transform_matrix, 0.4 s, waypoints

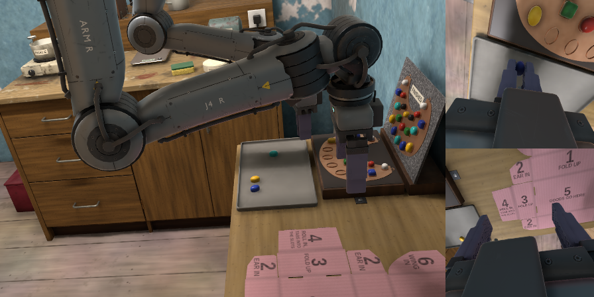R 358 -173 201, 0 0 -100, 0 -100 0, 94. L 310 213 69, 0 0 -100, 15 -99 0, 14. Base. Camera 247 -813 609, -13 87 -48, 99 7 -13
right matrix: 1.000 0.000 0.001 0.358 0.000 -1.000 0.000 -0.173 0.001 0.000 -1.000 0.201; gripper: 0.094
left matrix: 0.988 0.151 0.001 0.310 0.151 -0.988 0.000 0.213 0.001 0.001 -1.000 0.069; gripper: 0.014
base: 0.000 0.000 0.000

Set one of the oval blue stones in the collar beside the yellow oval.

right matrix: 1.000 0.000 0.000 0.358 0.000 -1.000 0.000 -0.173 0.000 0.000 -1.000 0.201
left matrix: 1.000 0.011 -0.001 0.360 0.011 -1.000 0.002 0.184 -0.001 -0.002 -1.000 0.067; gripper: 0.000
